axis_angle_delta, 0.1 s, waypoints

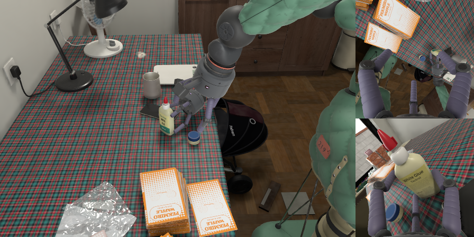R 638 -235 57, 70 70 -16, 71 -71 0, 81. L 563 -6 274, 28 -14 -95, 87 -37 32, 102. Camera 608 555 722, 0 -77 -64, -100 1 -1

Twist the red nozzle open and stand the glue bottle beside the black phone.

right position: -0.2 0.0 0.1; rotation: -0.90 -0.41 0.11 0.1; gripper: 9.3
left position: 0.0 -0.1 0.0; rotation: -0.52 0.15 -0.84 0.1
